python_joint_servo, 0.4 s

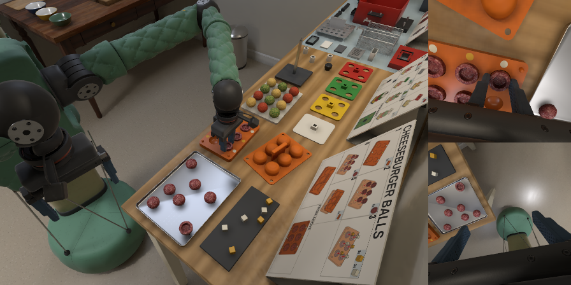R joints 116 22 -86 102 -64 98 -97, 637 78 1139, 0 0 -100, 0 -100 0, 110. L joints -22 99 26 123 98 -88 48, 568 509 893, 0 0 -100, 20 -98 0, 35. Torso joints 489. Base. Camera 1010 108 1579, -52 41 -75, 65 76 -4
right.servo_j([2.027, 0.385, -1.503, 1.781, -1.109, 1.705, -1.700])
right.gripper.move(0.110)
left.servo_j([-0.389, 1.723, 0.450, 2.152, 1.715, -1.538, 0.845])
left.gripper.move(0.035)
torso.move(0.489)
base.move(0.000, 0.000, 0.000)

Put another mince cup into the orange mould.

left.servo_j([-0.390, 1.720, 0.447, 2.156, 1.705, -1.533, 0.848])
left.gripper.move(0.046)
